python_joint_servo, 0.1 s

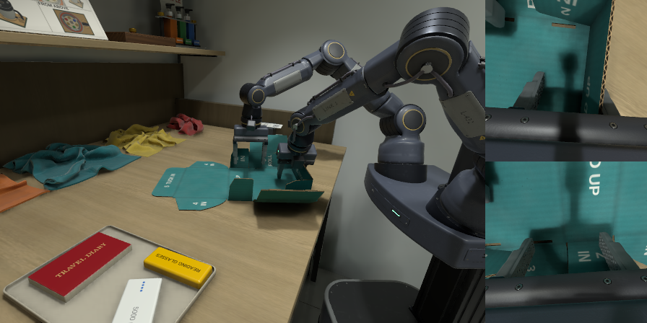R joints 0 51 14 69 -34 68 -68, 587 -158 38, 0 0 -100, 100 3 0, 85. L joints -11 52 24 95 -27 34 -41, 457 -93 17, 3 -42 -91, -100 -4 -2, 56. Torso joints 451. Base. Camera 636 689 363, -3 -93 -36, -100 2 4
right.servo_j([0.007, 0.895, 0.249, 1.210, -0.588, 1.183, -1.184])
right.gripper.move(0.085)
left.servo_j([-0.186, 0.907, 0.416, 1.662, -0.476, 0.598, -0.713])
left.gripper.move(0.056)
torso.move(0.451)
base.move(0.000, 0.000, 0.000)

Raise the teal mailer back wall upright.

right.servo_j([0.005, 0.964, 0.250, 1.045, -0.583, 1.259, -1.247])
left.servo_j([-0.177, 0.935, 0.417, 1.644, -0.472, 0.611, -0.723])
